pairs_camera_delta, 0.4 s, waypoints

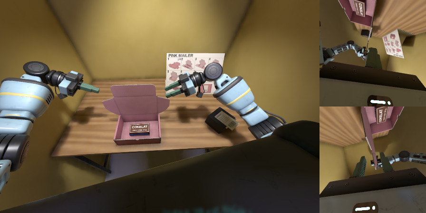R 39 -71 521, -88 35 32, 6 75 -66, 40. L -307 -79 515, 88 27 39, -6 -75 65, 0. Base. Camera 605, 0 -64 -76

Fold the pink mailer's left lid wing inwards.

R: position x=-22 y=+6 z=+8 | L: position x=+7 y=+23 z=+30 rotation rx=+0.0 ry=-0.1 rz=+0.1 | base forward=+0 left=+0 turn_left=+0.0
